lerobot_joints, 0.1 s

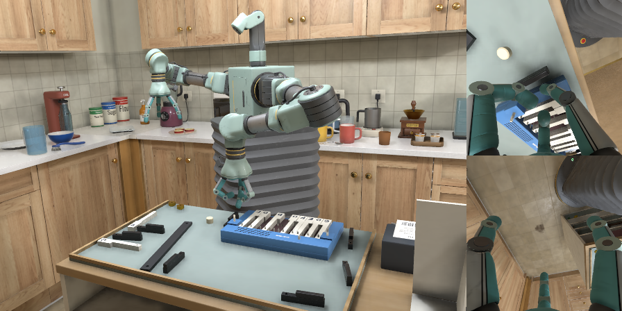R joints 101 56 -78 126 -119 129 117, 374 -252 277, 0 0 -100, 0 100 0, 142, tips 0 -82 147, 71 41 147, -71 41 147. L joints 89 87 -113 144 -136 91 -100, 247 363 67, -1 -1 -100, -67 -74 1, 9, tips 0 0 147, 16 -9 108, -16 -10 108. Torso joints 428. Base. Camera 618 1488 505, -30 -93 -23, -95 32 -4
{"right_j1.pos": 101.3, "right_j2.pos": 55.7, "right_j3.pos": -78.5, "right_j4.pos": 125.9, "right_j5.pos": -118.6, "right_j6.pos": 128.9, "right_j7.pos": 116.5, "right_grip.pos": 100, "right_thumb_x.pos": 0.0, "right_thumb_y.pos": -81.8, "right_thumb_z.pos": 146.7, "right_index_x.pos": 70.7, "right_index_y.pos": 40.8, "right_index_z.pos": 146.7, "right_middle_x.pos": -70.7, "right_middle_y.pos": 40.8, "right_middle_z.pos": 146.7, "left_j1.pos": 89.2, "left_j2.pos": 87.1, "left_j3.pos": -112.9, "left_j4.pos": 144.0, "left_j5.pos": -135.9, "left_j6.pos": 91.0, "left_j7.pos": -100.1, "left_grip.pos": 6, "left_thumb_x.pos": 0.0, "left_thumb_y.pos": 0.0, "left_thumb_z.pos": 146.8, "left_index_x.pos": 16.2, "left_index_y.pos": -9.4, "left_index_z.pos": 108.0, "left_middle_x.pos": -16.1, "left_middle_y.pos": -9.6, "left_middle_z.pos": 108.0, "t1.pos": 427.9, "forward.pos": 0.0, "left.pos": 0.0, "turn_left.pos": 0.0}

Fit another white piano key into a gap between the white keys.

{"right_j1.pos": 101.2, "right_j2.pos": 55.7, "right_j3.pos": -78.6, "right_j4.pos": 125.7, "right_j5.pos": -118.6, "right_j6.pos": 128.8, "right_j7.pos": 116.4, "right_grip.pos": 100, "right_thumb_x.pos": 0.0, "right_thumb_y.pos": -81.8, "right_thumb_z.pos": 146.7, "right_index_x.pos": 70.7, "right_index_y.pos": 40.8, "right_index_z.pos": 146.8, "right_middle_x.pos": -70.7, "right_middle_y.pos": 40.8, "right_middle_z.pos": 146.8, "left_j1.pos": 91.7, "left_j2.pos": 78.8, "left_j3.pos": -107.8, "left_j4.pos": 139.7, "left_j5.pos": -130.3, "left_j6.pos": 94.9, "left_j7.pos": -88.4, "left_grip.pos": 7, "left_thumb_x.pos": 0.0, "left_thumb_y.pos": 0.8, "left_thumb_z.pos": 147.1, "left_index_x.pos": 15.9, "left_index_y.pos": -9.1, "left_index_z.pos": 108.5, "left_middle_x.pos": -16.5, "left_middle_y.pos": -9.6, "left_middle_z.pos": 108.5, "t1.pos": 427.9, "forward.pos": 0.1, "left.pos": 0.0, "turn_left.pos": 0.0}
